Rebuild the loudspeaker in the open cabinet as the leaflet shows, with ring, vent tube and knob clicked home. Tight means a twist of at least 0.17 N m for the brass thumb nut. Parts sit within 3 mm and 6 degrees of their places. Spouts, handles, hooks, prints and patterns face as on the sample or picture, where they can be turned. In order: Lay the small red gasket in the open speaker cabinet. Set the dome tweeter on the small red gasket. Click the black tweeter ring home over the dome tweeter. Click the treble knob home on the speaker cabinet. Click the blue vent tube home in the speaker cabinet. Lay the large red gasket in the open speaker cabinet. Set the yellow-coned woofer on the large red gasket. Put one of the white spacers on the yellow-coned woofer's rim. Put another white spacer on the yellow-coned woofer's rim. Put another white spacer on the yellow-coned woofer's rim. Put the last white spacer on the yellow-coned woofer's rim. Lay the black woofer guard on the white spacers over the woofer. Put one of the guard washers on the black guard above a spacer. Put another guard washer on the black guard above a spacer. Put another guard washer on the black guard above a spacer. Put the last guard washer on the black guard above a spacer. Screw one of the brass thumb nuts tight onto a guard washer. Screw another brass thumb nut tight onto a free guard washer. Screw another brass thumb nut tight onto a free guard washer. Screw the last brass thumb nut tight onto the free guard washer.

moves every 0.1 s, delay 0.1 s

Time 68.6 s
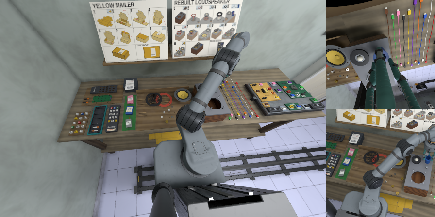C559 R604655403500600502581499558050e569578354

R500521500
R500518500
R499514500
R500509500
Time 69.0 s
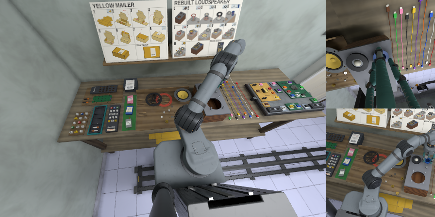C559 R604663403500600502581499558050e569581355

hold
hold
hold
R500500500500500500510
hold
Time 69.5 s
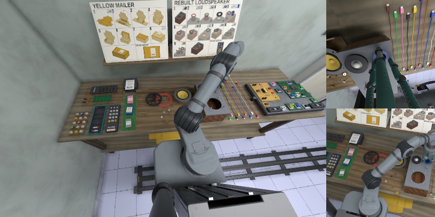C559 R604664403500600502581499558050e569582355

hold
hold
hold
hold
R500498500499500500500
